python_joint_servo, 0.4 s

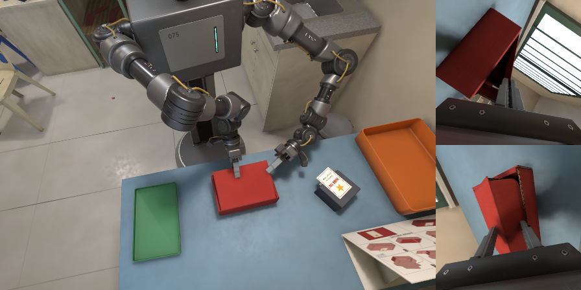R joints 93 -21 -127 99 -76 -32 132, 484 26 875, 59 -7 -81, -80 10 -59, 50. L joints 51 50 -98 93 12 23 -15, 526 152 877, 36 -91 -20, 37 -5 93, 4. Torso joints 776. Base. Camera 810 -105 1717, -48 10 -87, 31 95 -6
right.servo_j([1.617, -0.361, -2.215, 1.727, -1.320, -0.554, 2.305])
right.gripper.move(0.050)
left.servo_j([0.898, 0.872, -1.706, 1.627, 0.206, 0.400, -0.263])
left.gripper.move(0.004)
torso.move(0.776)
base.move(0.000, 0.000, 0.000)

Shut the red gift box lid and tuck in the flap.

right.servo_j([1.607, -0.374, -2.229, 1.726, -1.331, -0.574, 2.329])
right.gripper.move(0.049)
left.servo_j([0.886, 0.867, -1.703, 1.616, 0.221, 0.417, -0.272])
left.gripper.move(0.024)
